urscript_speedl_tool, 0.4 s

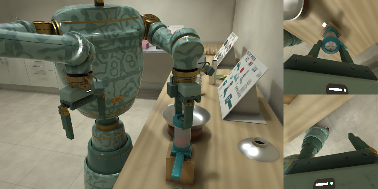R -166 300 503, -1 100 0, -56 -1 -83, 110. L 110 304 527, 0 100 0, 21 0 -98, 58. Base. Camera 1318, -1 39 92, 100 4 0

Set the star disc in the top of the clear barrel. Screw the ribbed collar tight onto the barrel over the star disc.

speedl(in_tool([0.000, 0.000, 0.000, 0.00, 0.00, 0.00]), a=5) # right
rq_move(0) # right
speedl(in_tool([-0.001, -0.001, 0.000, 0.00, 0.00, 0.01]), a=5) # left
rq_move(87) # left
set_base([0.000, 0.000, 0.000])
